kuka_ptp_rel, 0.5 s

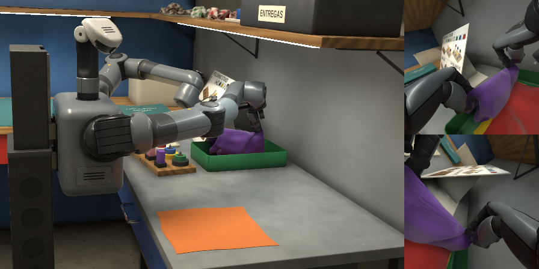R joints 96 8 -66 47 88 -43 -24, 707 231 113, 37 12 -92, 22 95 21, 0, tips 14 42 121, 23 46 123, 6 54 122, -14 43 56. L joints 95 85 -82 123 -124 92 -53, 545 249 99, 43 -3 -90, -45 -88 -18, 0, tips 17 -36 123, 24 -50 125, 6 -45 123, -14 -43 56. Torso joints 458. Base. Camera -149 -1466 549, 34 91 -24, 94 -34 5

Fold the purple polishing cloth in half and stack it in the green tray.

R: PTP_REL {A1 1.05, A2 -2.39, A3 0.90, A4 -3.86, A5 0.96, A6 -0.51, A7 -1.86}
R: GRIP(0.3)
L: PTP_REL {A1 -0.03, A2 0.91, A3 0.13, A4 -0.03, A5 0.15, A6 -0.50, A7 -0.77}
